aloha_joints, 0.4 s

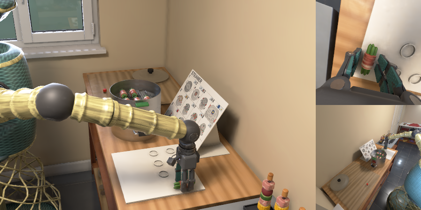R joints 123 44 33 80 -58 -65 6, 845 -469 39, 0 1 -100, -20 98 1, 48. Torso joints 579. Base. Camera 598 -1535 927, 11 88 -45, 99 -11 3
[2.149, 0.773, 0.583, 1.397, -1.020, -1.140, 0.098, 0.43, 0.579, 0.000, 0.000, 0.000]

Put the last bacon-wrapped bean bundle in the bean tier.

[2.148, 0.773, 0.583, 1.396, -1.020, -1.139, 0.097, 0.26, 0.579, 0.000, 0.000, 0.000]
